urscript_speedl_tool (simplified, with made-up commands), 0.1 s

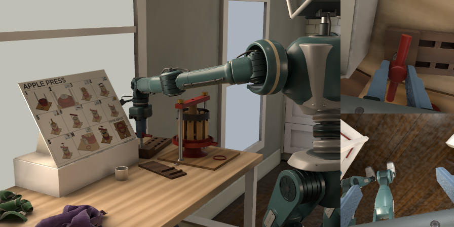R 682 326 2001, -1 100 0, 94 1 33, 110. L -123 502 1900, 1 100 -1, 48 0 88, 24. Base. Camera 601, 0 21 98, 100 0 0

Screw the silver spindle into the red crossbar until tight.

right: speedl(in_tool([0.000, 0.000, 0.000, 0.00, 0.00, 0.00]), a=5)
right: rq_move(0)
left: speedl(in_tool([-0.031, 0.022, -0.200, 0.00, 0.00, 0.00]), a=5)
left: rq_move(254)
set_base([0.000, 0.000, 0.00])
